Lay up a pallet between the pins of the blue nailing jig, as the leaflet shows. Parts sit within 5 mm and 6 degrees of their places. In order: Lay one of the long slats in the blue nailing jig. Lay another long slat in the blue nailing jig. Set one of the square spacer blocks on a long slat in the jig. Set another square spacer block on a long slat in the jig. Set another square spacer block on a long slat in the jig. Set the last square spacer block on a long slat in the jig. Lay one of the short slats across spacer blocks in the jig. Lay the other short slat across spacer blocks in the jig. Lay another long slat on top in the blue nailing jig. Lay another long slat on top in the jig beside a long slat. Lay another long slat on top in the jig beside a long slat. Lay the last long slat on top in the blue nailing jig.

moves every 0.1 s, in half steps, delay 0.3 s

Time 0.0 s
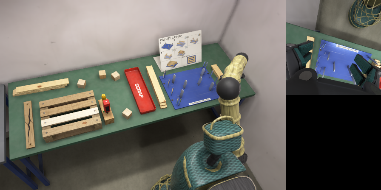C554 R682821521499600501405500469112e623723425

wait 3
Re501492504
Re500486506
Re500482508
R498502499e500482508
Re502478509
Re501476511
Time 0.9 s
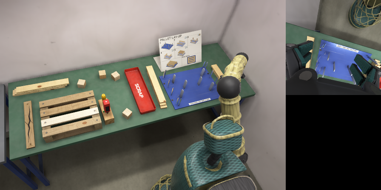C554 R682821521499600501405500469112e623720426

Re503472513
Re503470513
Re502468515
Re503466518
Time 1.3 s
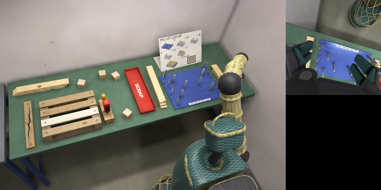C554 R682822521499600501405500469112e623715428

Re505464518
Re505464518
R501500498e505466520
Re505466520
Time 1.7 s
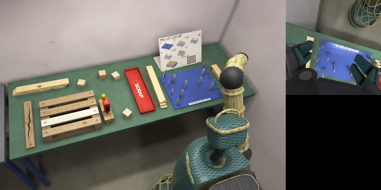C554 R682822521499600501405500469112e624708432

Re507466521
Re507466521
Re507466521
Re509468521
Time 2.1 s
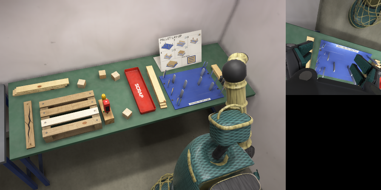C554 R682822521499600500405500469112e625700436

Re509468521
Re509468521
Re509468521
Re508470523
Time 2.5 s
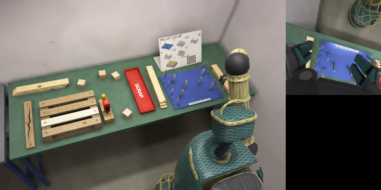C554 R682822521499600500405500469112e627693441

Re508470523
Re509472521
Re508476517
R500496500e507480512
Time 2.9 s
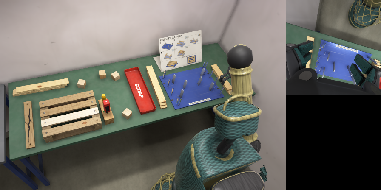C554 R682822521499600501405500469112e629687446

Re506484510
hold
Re503492505
hold
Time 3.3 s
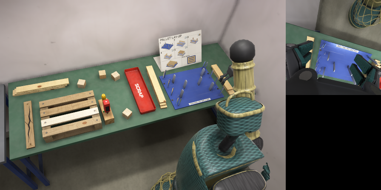C554 R682821521499600501405500469112e630682450

hold
hold
hold
R489498501
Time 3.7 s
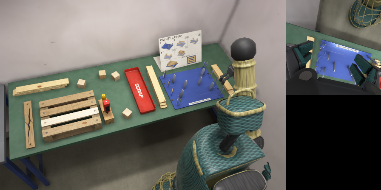C554 R682822521499600501405500469112e631681451

R477500502498500499492
R459502507
R441504510501500498484
R419506515e441514489
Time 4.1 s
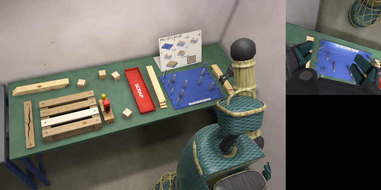C554 R680822521499600500405500469111e629682450

R404506516500500500489e452508486
R393508518e482496484
R394510516499502502493e496492484
R397508519e501494490
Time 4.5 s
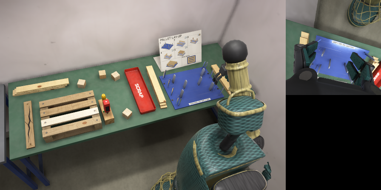C554 R663823524501600500405501469085e618684448

R393506520e502496492
R393508518e509494498
R393508518502502501500e505498504
R395508518e500504508
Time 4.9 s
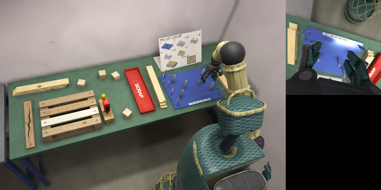C554 R640825528501600500405500470078e617684445

R393510518e497508512
R393508520499502502500e494514515
R395508520e493516517
R395508518e495516519
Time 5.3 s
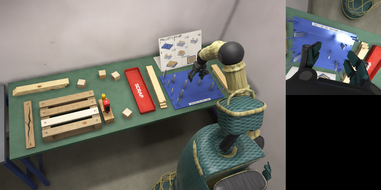C554 R617827531501600500404501471078e615685447

R395508518e492518523
R395508518501502502500e491522524
R393510518e492526529
R395510518e489530530
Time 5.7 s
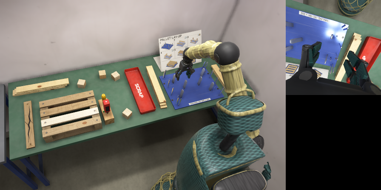C554 R593829535501600500404501472078e612689450

R401508518e491530533
R415508513e494528529
R430506511e500524529
R452504507e500518521
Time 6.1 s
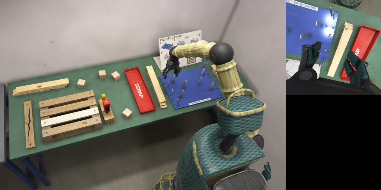C554 R571831539501600500404501473078e609695456

R472502504e495510509
R487502503e495506503
R496504501e499504504
Re501502502
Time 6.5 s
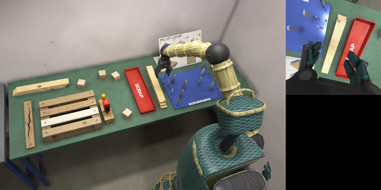C554 R560832541500600500404500473078e608700461

R502504501
hold
hold
hold
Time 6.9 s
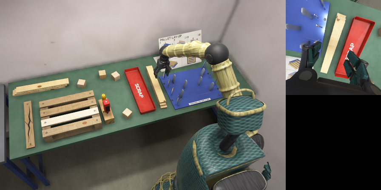C554 R559833541500600500404500472078e608700461

R498506506
R496516513
R492532529
R488546542500502500500
R486568550
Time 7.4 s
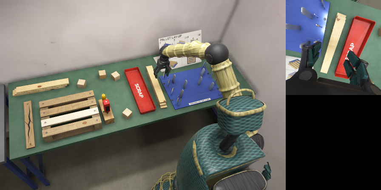C554 R559834542500600500404500472078e607702463

R485584552
R487598544
R491602533
R495598517502502501500
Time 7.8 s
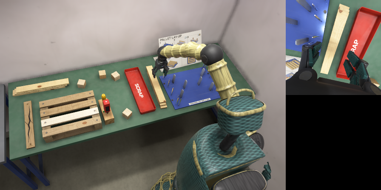C554 R556846551500600499404500473078e604716473

R498590506
R500570500
R501550498
R501532498
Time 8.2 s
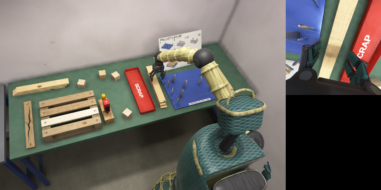C554 R554867557500600499403500474078e600732481

R501522498
R500510500
R500504500
hold
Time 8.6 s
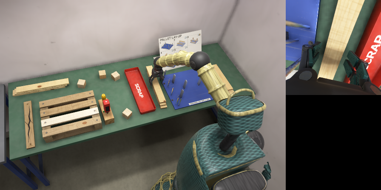C554 R554877557500600500403500474078e599737483

R501500498500500500464
hold
hold
hold
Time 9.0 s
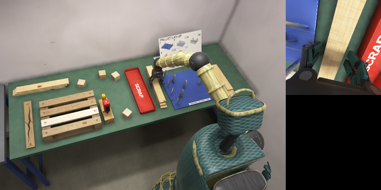C554 R554878557500600500403500474078e599738483

hold
hold
hold
hold
R500490500
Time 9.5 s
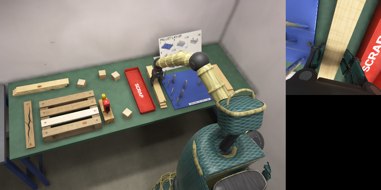C554 R554878557500600500403500474055e599737483

R500478500
R500458500
R502440499500504500500
R511420497500514500500
R521414493500524500500
R529420492500530500500
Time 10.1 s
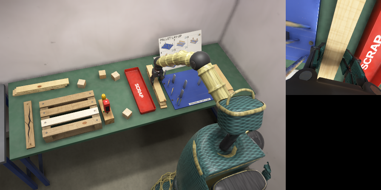C554 R554872557500600500403500475055e600732481

R539438488499532498500
R547454488499534498500
R553466488500536500500
R558478485500536500500
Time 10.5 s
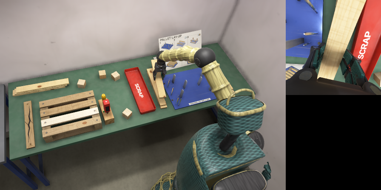C554 R560855556499600501400500493055e602719474

R563488484498536499500
R565496491498536499500
R566498500501534498500
R566498510501534498500
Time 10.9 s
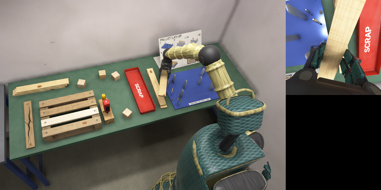C554 R572849553500600500402500520055e605711470

R561496519500536500500
R559498527500536500500
R559498533501536498500
R556498537501534498500
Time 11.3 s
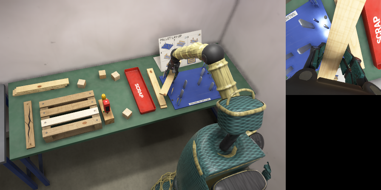C554 R586849554500600500411500546055e609709470

R552498537500534500500
R551498541500534500500
R550498543501536498500
R547498547502536499500
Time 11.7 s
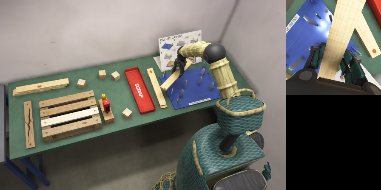C554 R598849562500600500427500568055e612711474

R545498546502534499500
R551498554502534501500
R554498559502532501500
R551498556500522500500
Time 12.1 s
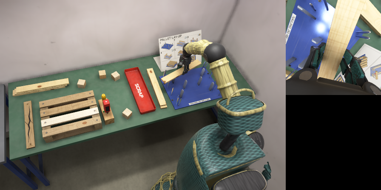C554 R609848572500600500448500585055e614716479

R540498549501512498500
R528498535
R515498519502502501500
R508500508
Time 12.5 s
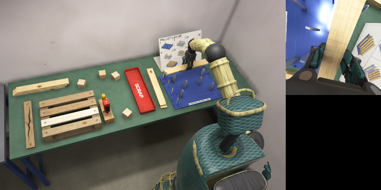C554 R620848584500600499466501594055e619723486

R501502502
R498504499
hold
hold
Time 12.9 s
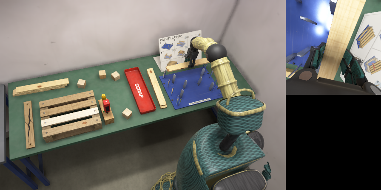C554 R623848588500600500468500595055e621725488

hold
hold
hold
R501508496
R502518492
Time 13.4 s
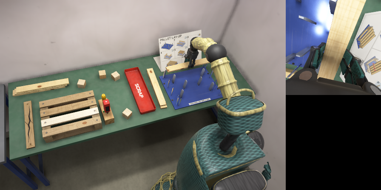C554 R623849588500600500468500595055e620725488

R502528494500502500500
R501532496
R501532498
R499528498
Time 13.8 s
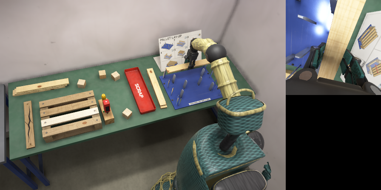C554 R623853587500600500468500595055e620726489

R499526498
R500530500
R501546498
R499560498
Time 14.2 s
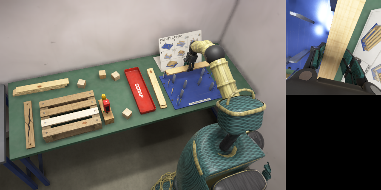C554 R623859587499600500468500595055e621730491

R499566498
R501564498
R501556498
R501544498
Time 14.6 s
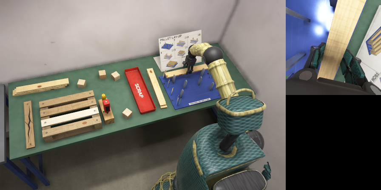C554 R623871587500600500469500595055e620738495

R501530498
R501516498
R501506498
hold
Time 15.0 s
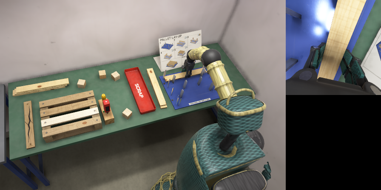C554 R623882587500600500469500595055e621744497

hold
R501498498501500498513
hold
R499498498
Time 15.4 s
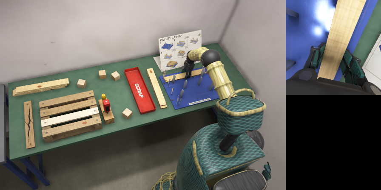C554 R623883587500600500469500595055e621745498

hold
R500498500
R500490500
R500478500
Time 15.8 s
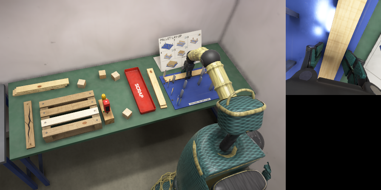C554 R623883587500600500469500595068e620745497

R500458500
R500438500
R500420500
R500414500
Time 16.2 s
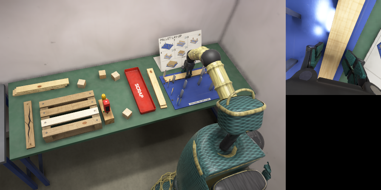C554 R623878587500600501469500595068e620742496

R498422499
R499440498
R493460494
R486472490498498499503
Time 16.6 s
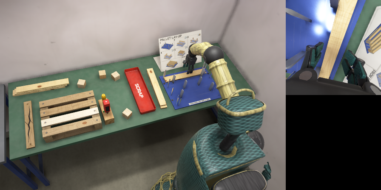C554 R623861587500600501469499595068e620731491

R469478477498492499500
R453478466500486500503
R447476460500476500500
R449480461498468499500e479472471
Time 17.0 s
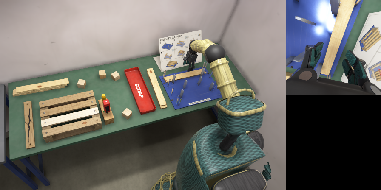C554 R620854584500600500466500594071e618725487

R452484464498464501500e484474475
R453488466498464501503
R455486467500464500500
R455486467500464500500
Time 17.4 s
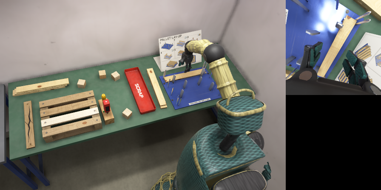C554 R609850576500600500446500584073e614719481

R458486465500464500500
R457488467498464501500
R457488467498462501500
R457486467500464500503
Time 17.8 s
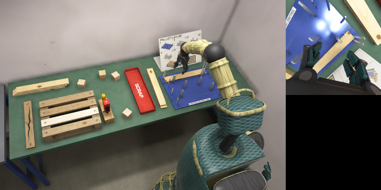C554 R600847569501600501425500567076e612713476

R455486467500464500500
R453486466500464500500
R457488467498464499500
R457490467498464501500
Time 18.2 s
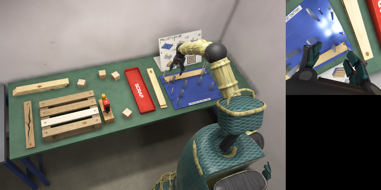C554 R590844561500600500410500543076e611709472

R455488467499464502500
R456488465500464500500
R456488465498464499500
R455488467498464499500
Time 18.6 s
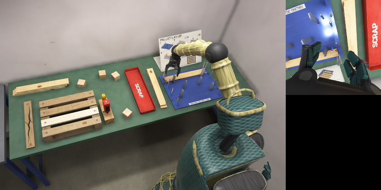C554 R581842554500600500401500517079e611705469

R454488464500464500500
R449488461499466502500
R447486460499474502500
R450486463500482500500
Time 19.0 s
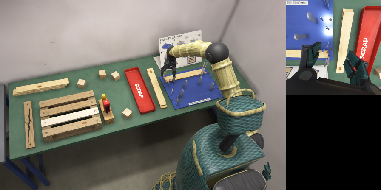C554 R571839546501600500401501489079e610702465

R464490471500490500500
R476494481
R490500493
R498504499
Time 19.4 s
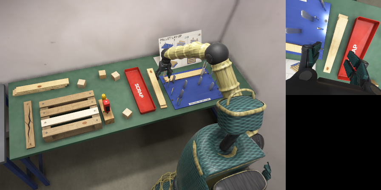C554 R561836538500600501403501474079e607700460

R500506500
hold
hold
hold
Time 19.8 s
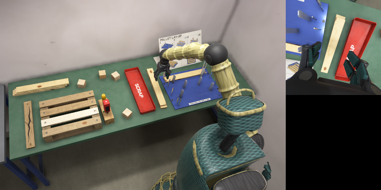C554 R560837537500600500403500474079e606700460

R498508506
R498516516
R494532529
R490546541
R489568547
